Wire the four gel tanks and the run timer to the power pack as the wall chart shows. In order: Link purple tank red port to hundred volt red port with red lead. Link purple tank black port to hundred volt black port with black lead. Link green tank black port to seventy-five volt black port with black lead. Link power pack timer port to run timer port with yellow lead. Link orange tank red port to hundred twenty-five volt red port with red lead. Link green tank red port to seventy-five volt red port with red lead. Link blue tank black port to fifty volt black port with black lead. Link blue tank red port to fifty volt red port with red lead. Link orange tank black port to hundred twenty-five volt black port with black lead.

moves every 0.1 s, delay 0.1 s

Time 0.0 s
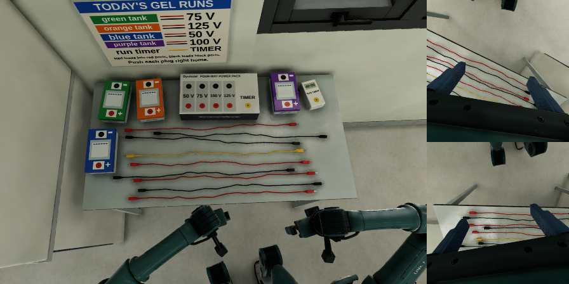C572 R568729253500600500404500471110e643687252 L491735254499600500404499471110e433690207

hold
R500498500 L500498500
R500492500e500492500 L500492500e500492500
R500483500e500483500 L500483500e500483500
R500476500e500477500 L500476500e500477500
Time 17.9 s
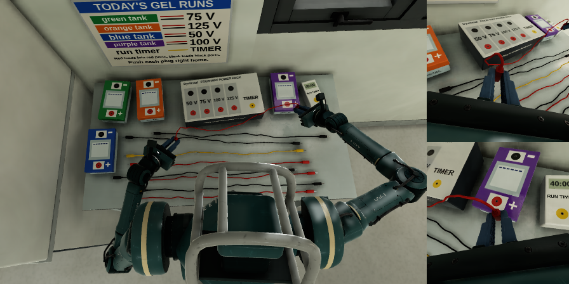C572 R586773374460571559583500556012e637702280 L467755333551548571581500441012e418760232

L541495525500508499500
L537503530500508499500e520510544
L530512534500507499500
L524519536500507500500
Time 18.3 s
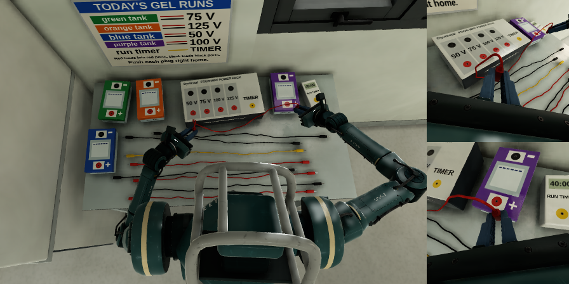C572 R586773374460571559583500556012e637702280 L483754344559548564574500432012e425764251

L517525536500505500500
L512528533
L509525523
L506518513
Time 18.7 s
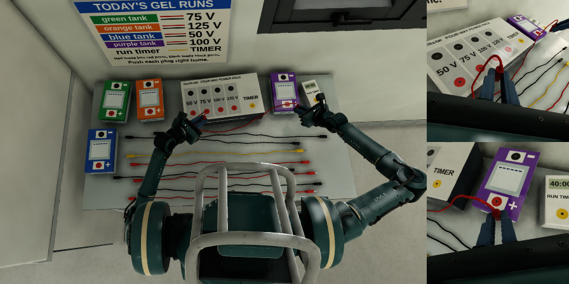C572 R586773374460571559583500556012e637702280 L491765359563548561569500428012e430764260

L502510505
hold
hold
hold
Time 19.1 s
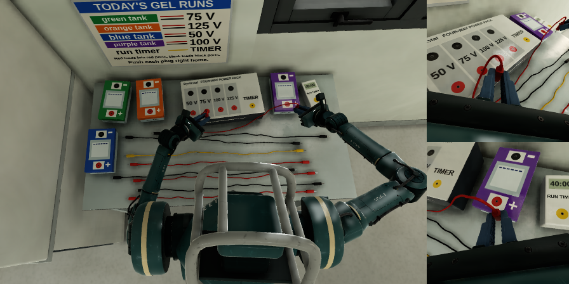C572 R586773374460571559583500556012e637702280 L492767361563548561570500428012e431764261

R495500508 L505500505
R489500515501500501500 L511501510501500499500
R487502519 L516501514
R488503518502500501500 L517502515
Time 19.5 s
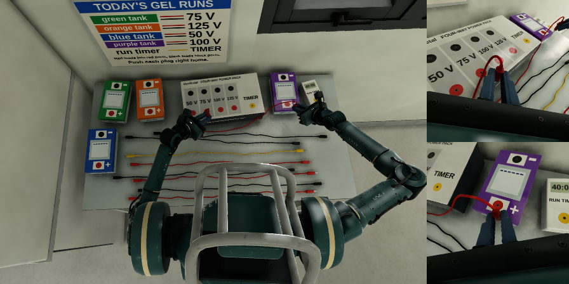C572 R583773378460570559583501556012e635704284 L495767363563547561570500428012e434764264

R491502514 L521502518501500500500
R495501508 L525503521501500499500
R498503504 L521502518
R499505501 L513502511
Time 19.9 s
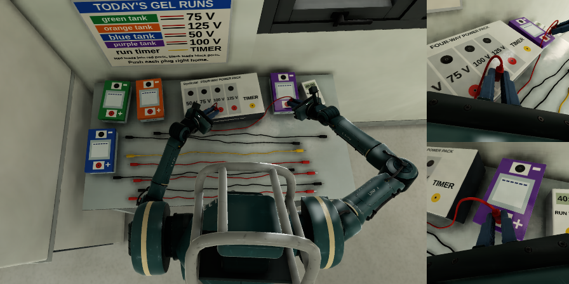C572 R579774383459569560583500556012e632705288 L504768371564546562570500428012e441764271

R500506500 L505503505
R500505499 L502504501
R500503500 L500506500
L500506500
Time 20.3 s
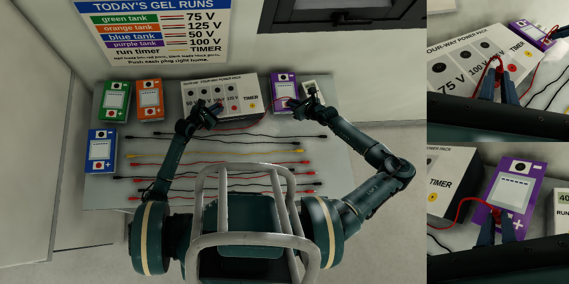C572 R579776383459569560583500556012e632706288 L506770373564546562570500428012e442763272

hold
L500501500
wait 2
R501505500 L500505500
R501509500 L500509501
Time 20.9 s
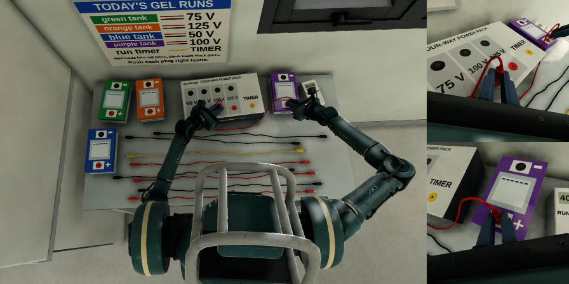C572 R579776383459568561583500556012e632706288 L506771373564545562570500428012e442763272

R501513499 L500512500
R501514499 L499514500
R501514499 L499514500
R502516499 L499517500
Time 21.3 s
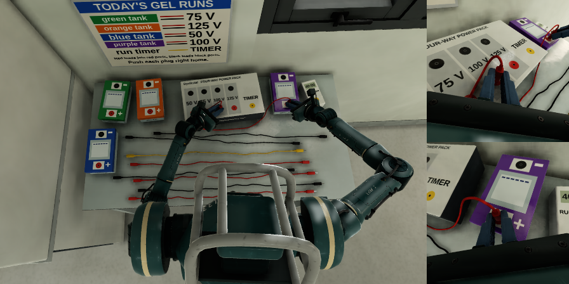C572 R579778383459567562583500556012e631708289 L506773373564544563570500428012e442764271

R502516499
R502512499
R502505499 L500505500
R501499499 L500499500e504500502
